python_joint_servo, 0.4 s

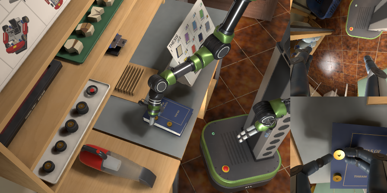R joints -21 17 73 25 -62 135, 571 6 55, -1 -4 -100, -51 -86 4, 24, tips 0 -21 128, 12 20 130, -12 21 130. L joints 1 -51 132 0 -105 1, 137 223 73, 28 1 -96, -96 -3 -28, 126, tips 0 75 145, 12 -74 147, -12 -74 147. Torso joints 771. Base. Camera 671 798 1485, -4 -55 -84, -98 19 -8
right.servo_j([-0.364, 0.302, 1.276, 0.445, -1.076, 2.350])
right.gripper.move(0.024)
right.move_thumb(0.000, -0.021, 0.128)
right.move_index(0.012, 0.020, 0.130)
right.move_middle(-0.012, 0.021, 0.130)
left.servo_j([0.018, -0.897, 2.306, 0.004, -1.825, 0.015])
left.gripper.move(0.126)
left.move_thumb(0.000, 0.075, 0.145)
left.move_index(0.012, -0.074, 0.147)
left.move_middle(-0.012, -0.074, 0.147)
torso.move(0.771)
base.move(0.000, 0.000, 0.000)

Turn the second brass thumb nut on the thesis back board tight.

right.servo_j([-0.319, 0.501, 0.971, 0.653, -1.609, 1.365])
right.gripper.move(0.035)
right.move_thumb(0.000, -0.026, 0.128)
right.move_index(0.012, 0.025, 0.131)
right.move_middle(-0.012, 0.026, 0.131)
left.servo_j([0.020, -0.897, 2.306, 0.004, -1.825, 0.013])
